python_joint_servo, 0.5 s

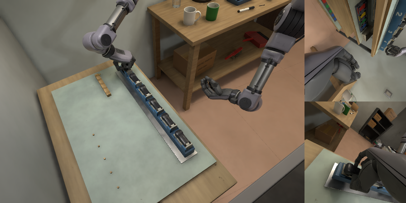R joints -13 34 84 61 -101 -140, 194 -435 62, 0 4 -100, -70 72 3, 10, tips 15 28 108, 22 63 109, 5 45 63, -12 43 55, -28 40 51. L joints -6 -9 46 63 -86 21, 100 -61 41, -45 -80 40, -11 50 86, 10, tips 15 -34 124, 22 -59 125, 5 -59 125, -12 -60 122, -31 -61 110. Torso joints 661. Base. Camera 776 20 707, -54 -30 -78, -43 90 -5
right.servo_j([-0.232, 0.598, 1.473, 1.070, -1.755, -2.441])
right.gripper.move(0.010)
right.move_thumb(0.015, 0.028, 0.108)
right.move_index(0.022, 0.063, 0.109)
right.move_middle(0.005, 0.045, 0.063)
right.move_ring(-0.012, 0.043, 0.055)
right.move_little(-0.028, 0.040, 0.051)
left.servo_j([-0.109, -0.161, 0.797, 1.098, -1.501, 0.369])
left.gripper.move(0.010)
left.move_thumb(0.015, -0.034, 0.124)
left.move_index(0.022, -0.059, 0.125)
left.move_middle(0.005, -0.059, 0.125)
left.move_ring(-0.012, -0.060, 0.122)
left.move_little(-0.031, -0.061, 0.110)
torso.move(0.661)
base.move(0.000, 0.000, 0.000)

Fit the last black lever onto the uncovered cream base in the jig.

right.servo_j([-0.231, 0.595, 1.475, 1.069, -1.756, -2.439])
right.gripper.move(0.012)
right.move_thumb(0.015, 0.027, 0.108)
right.move_index(0.022, 0.063, 0.110)
right.move_ring(-0.012, 0.042, 0.056)
right.move_little(-0.027, 0.040, 0.051)
left.move_thumb(0.015, -0.035, 0.124)
